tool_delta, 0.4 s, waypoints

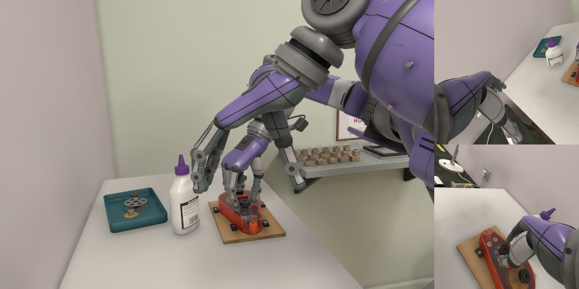R 45 302 739, 0 100 0, -85 0 -53, 17, tips 16 25 125, 15 70 126, 6 44 74, -10 40 66. L 34 153 436, 0 100 0, 98 0 -20, 96, tips 15 12 123, 21 -106 124, 4 -106 125, -13 -107 122. Base. Camera 1261, -1 23 97, 100 5 0

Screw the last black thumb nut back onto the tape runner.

R500500500500500500493t499505500i500494500m501499499r500500500 L500501500 B500501500
